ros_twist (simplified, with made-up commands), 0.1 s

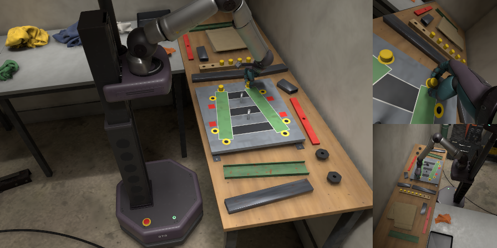R 540 106 901, 0 0 -100, 4 100 0, 32, tips 15 24 124, 24 71 125, 6 70 125, -10 40 61, -22 40 55. Base. Camera 104 -1042 1804, 7 71 -70, 99 -15 -6

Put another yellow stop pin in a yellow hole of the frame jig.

twist: {linear: {x: 0.000, y: 0.000, z: 0.040}, angular: {x: 0.00, y: 0.00, z: 0.00}}
gripper: {position: 0.032}
thumb: {thumb_x: 0.000, thumb_y: 0.000, thumb_z: 0.000}
index: {index_x: 0.000, index_y: 0.000, index_z: 0.000}
middle: {middle_x: 0.000, middle_y: 0.000, middle_z: 0.000}
ring: {ring_x: 0.000, ring_y: 0.000, ring_z: 0.000}
little: {little_x: 0.000, little_y: 0.000, little_z: 0.000}
cmd_vel: {linear: {x: 0.000, y: 0.000}, angular: {z: 0.00}}
